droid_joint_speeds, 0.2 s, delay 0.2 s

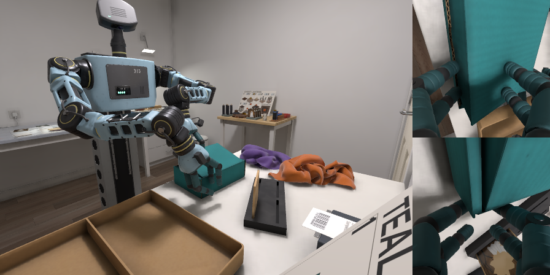R joints 52 12 -38 56 53 -72 -58, 650 -86 51, 28 41 -87, 11 89 45, 20, tips 19 -18 132, 19 18 132, -19 19 131, -19 -18 131. L joints 71 13 -83 89 53 -84 -112, 518 -24 91, 35 -4 -94, 93 -11 35, 51, tips 18 34 131, 19 -33 131, -19 -33 131, -19 34 131. Torso joints 692. Base. Camera 978 -492 331, -62 74 -25, 77 64 -1

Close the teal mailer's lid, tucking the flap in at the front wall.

[0.00, 0.00, 0.00, 0.01, 0.00, 0.00, 0.01, 0.82, 0.000, -0.001, -0.005, 0.000, 0.000, -0.006, 0.000, 0.000, 0.000, 0.000, 0.000, 0.000, 0.02, -0.25, 0.14, -0.60, 0.46, -0.24, -0.39, 0.48, 0.003, 0.012, 0.000, 0.000, -0.015, 0.000, 0.000, -0.016, 0.000, 0.000, 0.012, 0.002, 0.000, 0.000, 0.000, 0.00]
